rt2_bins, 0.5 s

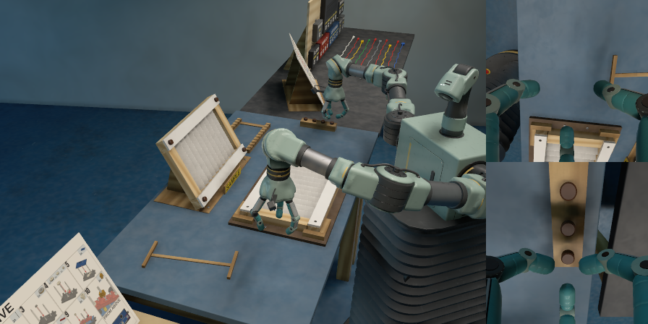R -26 -790 881, 0 0 -100, -94 -34 0, 30, tips 0 -23 133, 20 11 132, -20 12 133. L 586 41 1031, 0 0 -100, 100 -4 0, 68, tips 0 42 147, 37 -21 146, -36 -21 146. Base. Camera 1050 1111 1886, -28 -82 -50, -94 33 0

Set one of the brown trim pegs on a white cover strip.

0 128 128 114 128 128 128 201 128 128 128 128 128 128 128 128 128 128 128 128 128 128 128 132 128 128 128 128 128 128 128 128 128 128 128 128
